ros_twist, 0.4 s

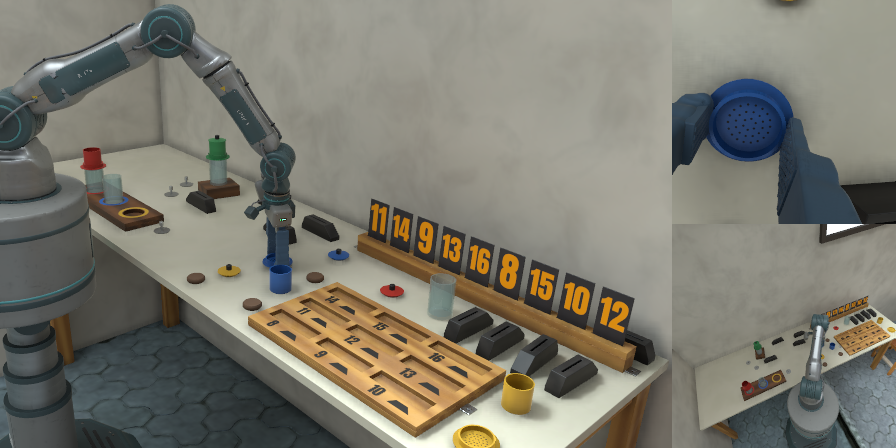R 550 -279 30, 4 13 -99, 26 96 14, 58. Base. Camera -262 -1631 740, 55 75 -37, 81 -58 3

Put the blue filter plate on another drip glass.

twist: {linear: {x: -0.024, y: 0.068, z: 0.133}, angular: {x: 0.00, y: 0.00, z: 0.00}}
gripper: {position: 0.056}
cmd_vel: {linear: {x: 0.000, y: 0.000}, angular: {z: 0.000}}
